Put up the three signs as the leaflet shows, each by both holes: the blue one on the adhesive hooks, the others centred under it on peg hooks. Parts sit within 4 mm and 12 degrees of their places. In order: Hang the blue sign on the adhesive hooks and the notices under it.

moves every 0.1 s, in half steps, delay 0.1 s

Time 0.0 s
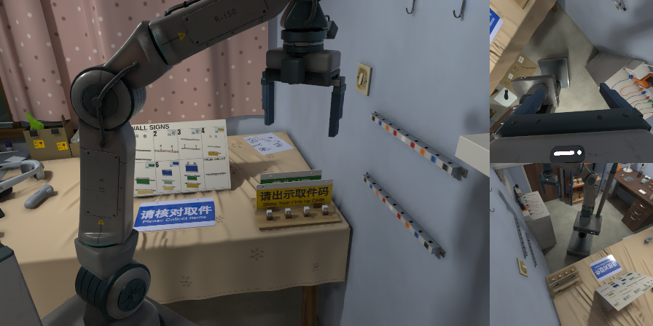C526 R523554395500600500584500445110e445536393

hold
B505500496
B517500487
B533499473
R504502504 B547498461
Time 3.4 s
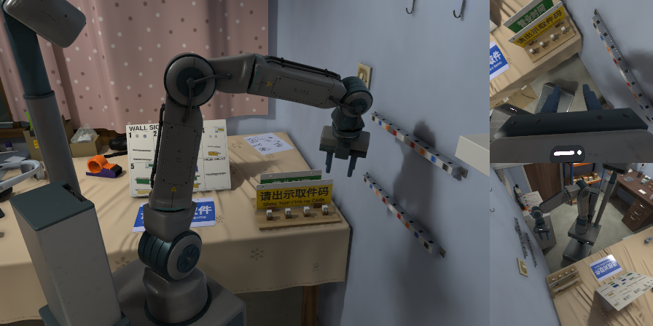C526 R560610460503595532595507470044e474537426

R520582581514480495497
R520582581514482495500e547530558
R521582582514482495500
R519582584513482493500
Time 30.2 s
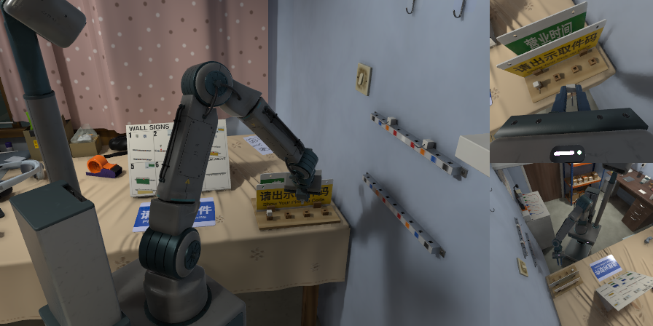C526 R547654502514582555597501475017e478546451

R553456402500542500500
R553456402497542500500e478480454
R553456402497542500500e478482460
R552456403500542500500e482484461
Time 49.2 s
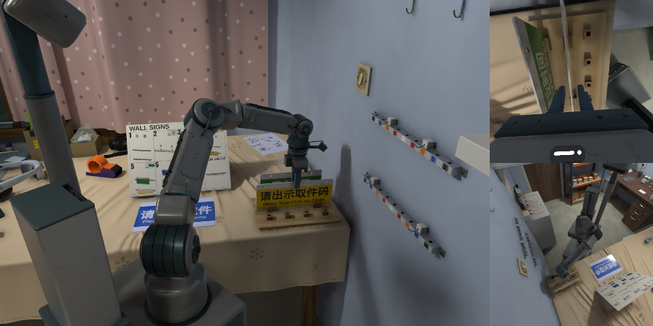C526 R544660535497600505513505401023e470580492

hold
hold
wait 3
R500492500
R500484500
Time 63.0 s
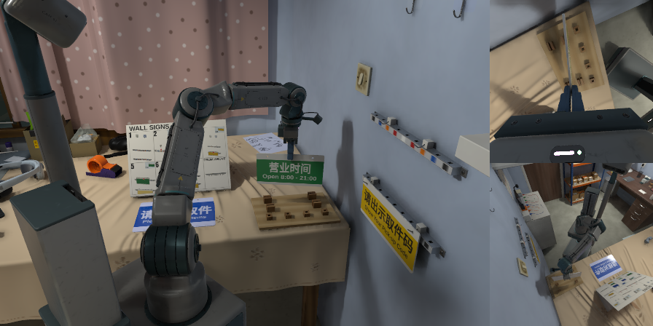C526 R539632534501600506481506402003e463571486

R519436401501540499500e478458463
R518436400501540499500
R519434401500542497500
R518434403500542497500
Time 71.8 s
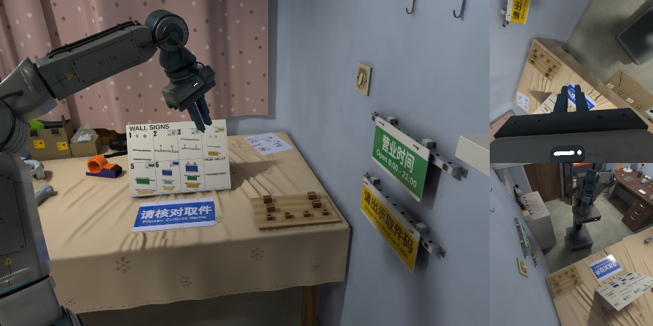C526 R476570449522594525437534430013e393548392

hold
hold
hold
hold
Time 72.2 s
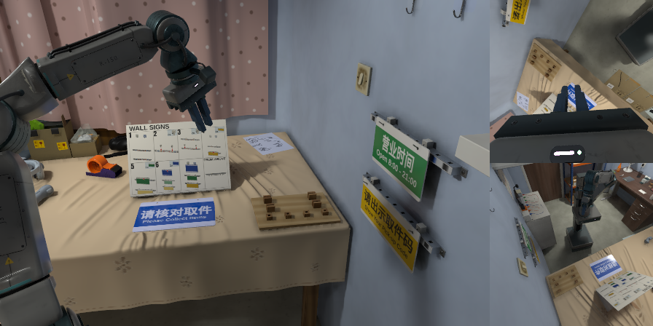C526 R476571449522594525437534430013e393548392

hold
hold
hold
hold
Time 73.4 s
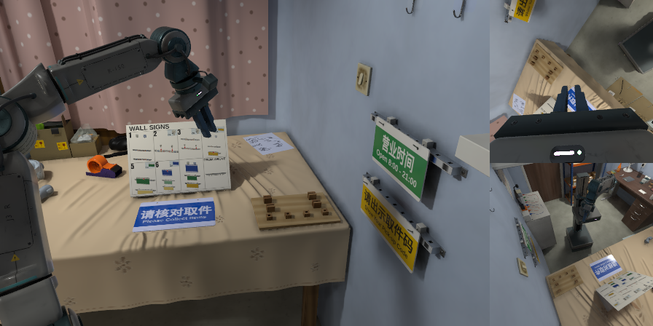C526 R478579459529594520442534426013e394550396

R510572574492490486500e509520536
R507582582490486484500e512522538
R504592588492484486500e515526538
R498600593495482486500e516528540
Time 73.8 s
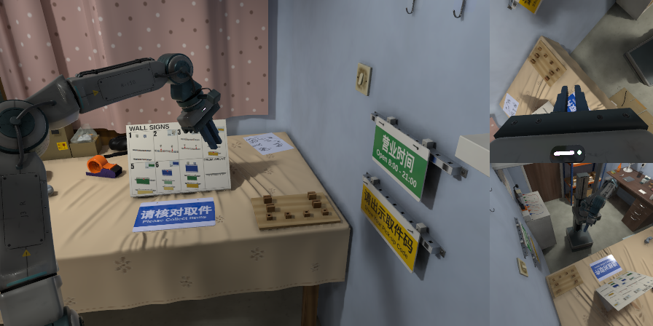C526 R480597477538591516454534418013e397555406

R492606596496480487500e519528540
R485612597499478487500e522528540
R475618599502476490500e523530539
R465620597503476494500e526532539
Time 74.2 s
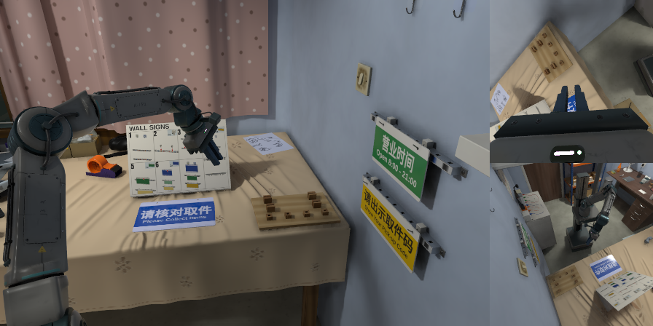C526 R478620497542588520469535412013e401562414

R456620595506474497500e529532539
R447618592508474500500e530532535
R437612588513474505500e532532530
R429604582514476509500e533530529
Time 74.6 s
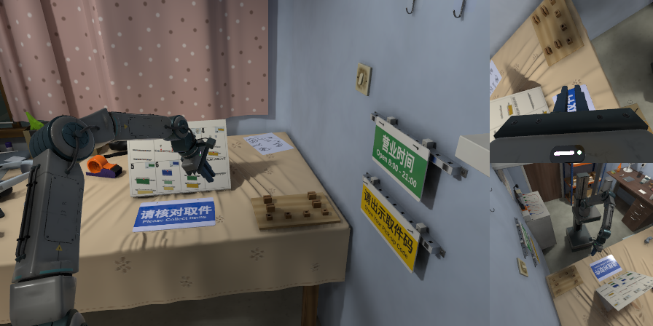C526 R469641513539587529483538409013e405567420

R423594576517476512500e533528526
R418582570518478513500e533526523
R417570563520480515500e534526520
R418556559520482515500e532522516
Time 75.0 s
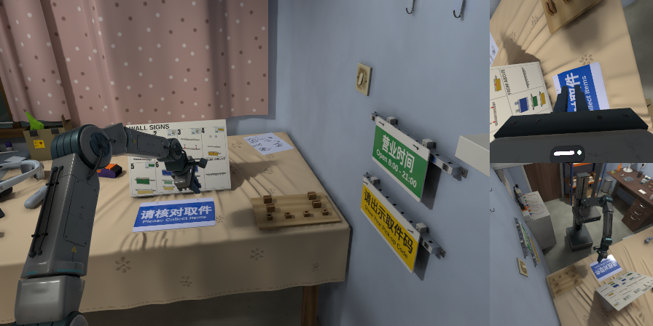C526 R454659529527586544494547412013e412573426

R423542552518484516500e531520515
R427530545518488516500e529518511
R436520537517490514500e527514508
R444514531515492513500
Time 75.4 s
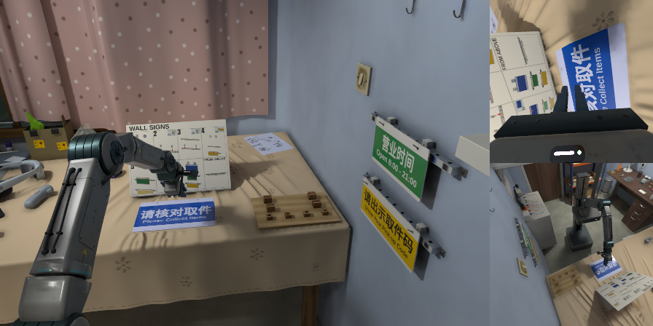C526 R439667539514581556497557418013e417578429

R456506526512492513500
R466504519510494510500
R479502512507496507500
R486502505
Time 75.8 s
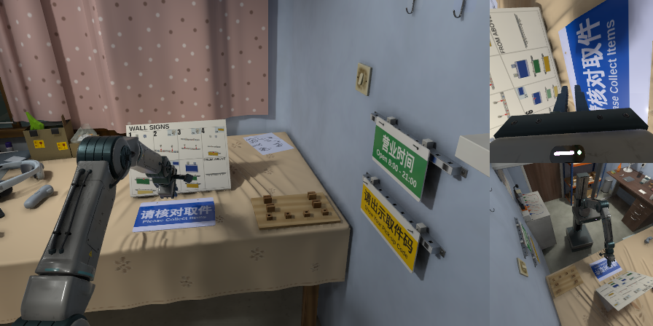C526 R430669544504577563496564423013e421580430

R494500503
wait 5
R501500499
hold
hold
hold
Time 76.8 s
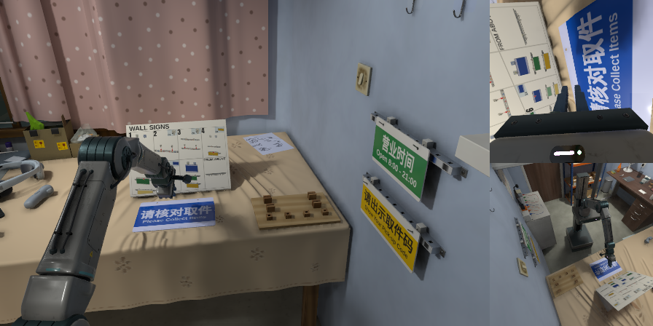C526 R429669544504577564496564423013e421581430

R501510510500500500497
R500520523
R498538538501500501497
R496548548501500501491
R498554549
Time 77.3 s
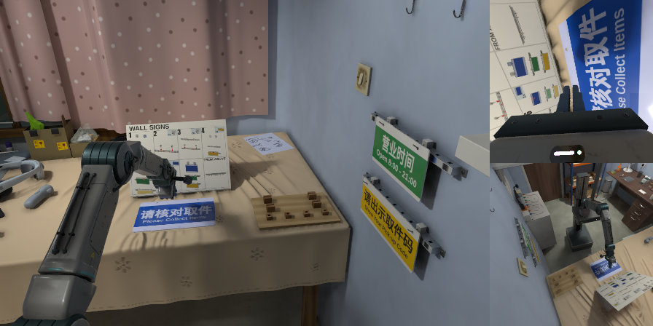C526 R429673548503577564496564423005e421586433

R496550548
R498542535501502499500
R498534524
R498526510
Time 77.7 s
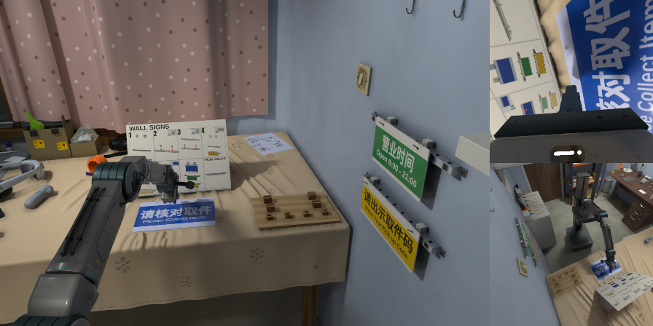C526 R429683557504577564495564423000e421602440

R501522504
R503518500
R500512500
hold
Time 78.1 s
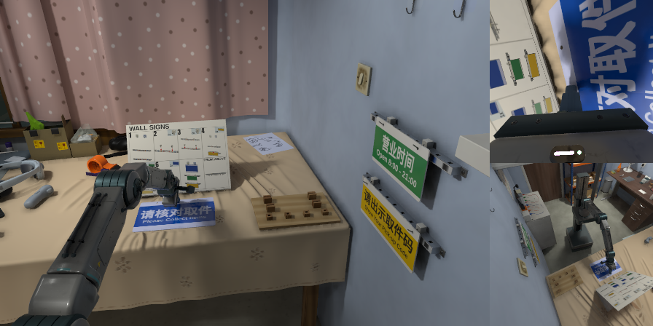C526 R429688559504577564495564424000e420607441

hold
hold
R500502489
R502502476
R505504459
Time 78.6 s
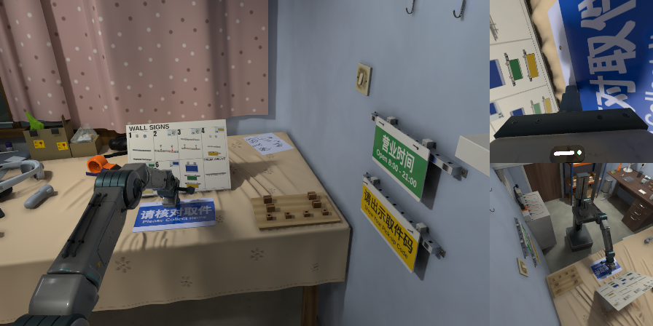C526 R428688559504576565495565424000e420606441

R507504449
R507506444
R505506442
R505508439
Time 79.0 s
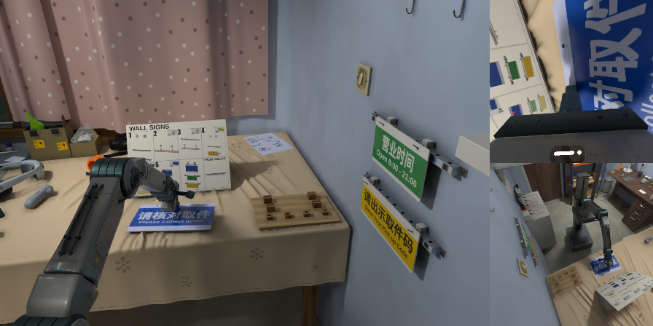C526 R430687549504576565495566425000e421593437

R508508439
R507508441
R505508442
R505510442
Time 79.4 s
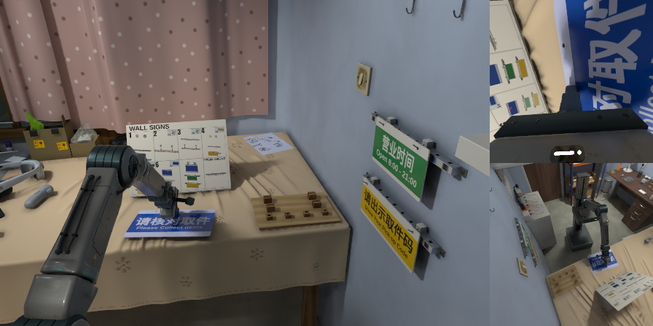C526 R431687539504576565495566425000e423586433

R507510441
R508510439
R507508441
R505488451497498500500
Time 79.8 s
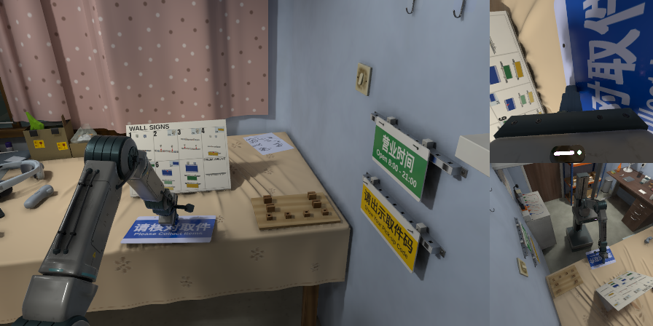C526 R432687528504575566495566425000e425579429

R505466456500498500510
R505454439510494502500e525444454
R509458414518492502519e541442444
R512466394523490500500
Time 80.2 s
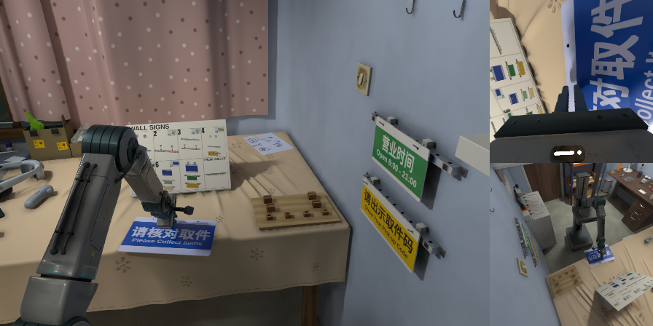C526 R433682517503574567496567426010e429570422

R512468391524490499509
R509468388525488501500
R509470391524488502507
R511472398523488500500
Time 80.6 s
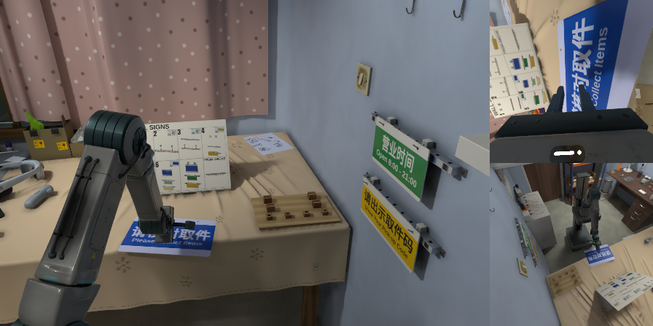C526 R435675495498562579501579438028e438560410

R509476411520490500500
R505484442514494500500
R502492473507498502500
R500498494
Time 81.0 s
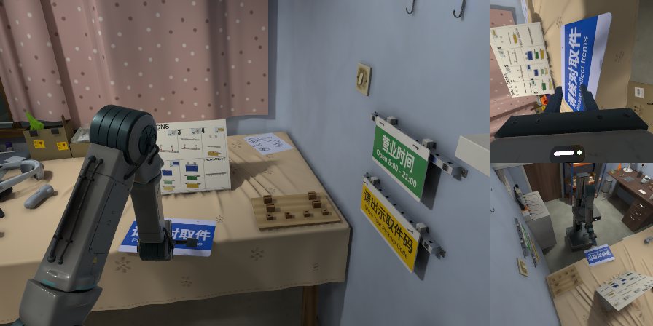C526 R437670478492551586505586450035e444556403

hold
hold
hold
R497508497507502502500
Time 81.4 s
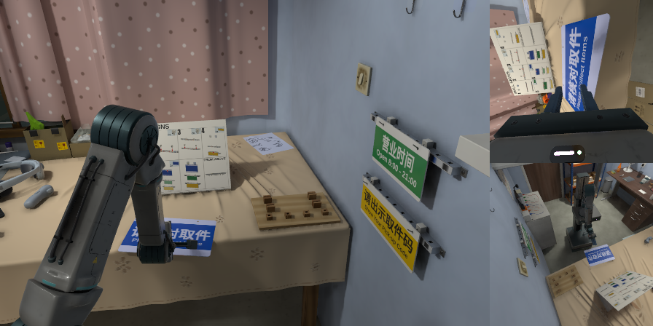C526 R436670477492550586504587450035e445556402

R493518493516504502500
R488532487525508503500
R485538484534512506500
R482544481538512508500e532620591
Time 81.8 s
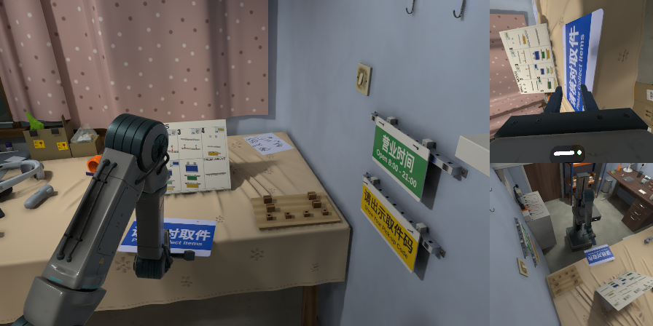C526 R435674475494538592501592462035e448563409

R483544483539512506500
R485542484538512505500
R486540488535512505500
R491534508530508505500
